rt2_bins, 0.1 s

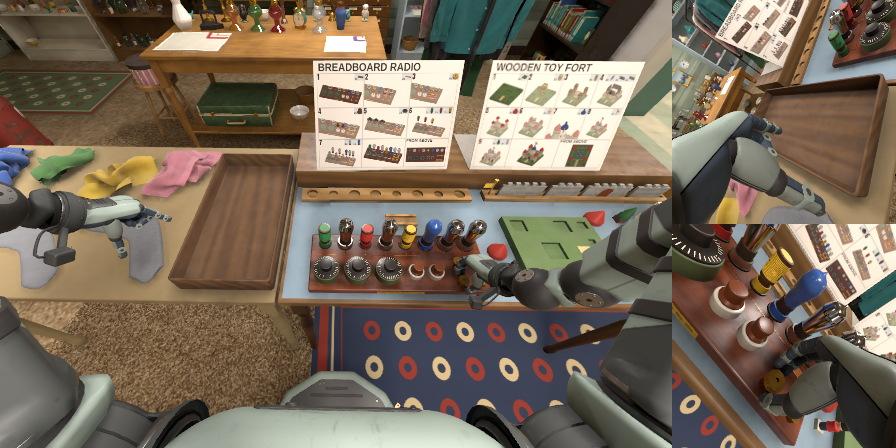R 393 -308 811, 0 0 -100, 99 10 0, 33, tips 13 17 105, 20 62 105, 5 62 105, -8 34 55. L 402 387 975, 0 0 -100, -86 50 0, 61, tips 12 11 103, 13 -89 104, 5 -36 62, -9 -34 55. Base. Camera 125 8 1396, 59 1 -80, 2 -100 0

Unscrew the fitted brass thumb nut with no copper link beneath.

0 127 128 128 128 128 104 150 128 128 128 128 128 128 128 128 128 128 128 128 128 128 128 128 128 128 61 128 128 128 128 128 128 128 128 128 128 128 128 128 128 128
